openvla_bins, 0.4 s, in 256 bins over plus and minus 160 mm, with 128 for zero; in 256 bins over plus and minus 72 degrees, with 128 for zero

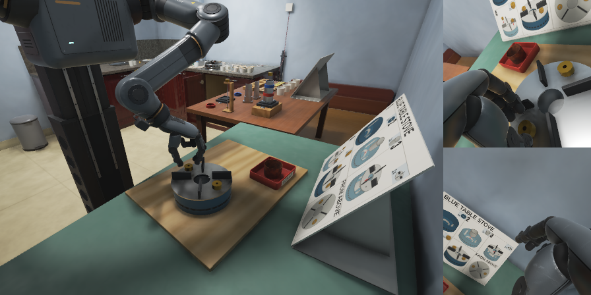R 68 -357 379, 1 88 47, 83 26 -50, 96, tips 17 -13 122, 29 106 123, 6 107 125, -18 107 121. L -93 35 616, 2 88 48, -94 18 -30, 28, tips 17 -24 124, 26 -69 124, 6 -69 125, -13 -40 66. Camera 424, -1 -88 -47

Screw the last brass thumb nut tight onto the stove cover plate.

128 128 128 128 128 128 255 128 128 128 128 128 128 128 128 128 128 128 128 127 138 132 128 128 128 67 128 126 128 128 130 128 128 130 128 128 128 128
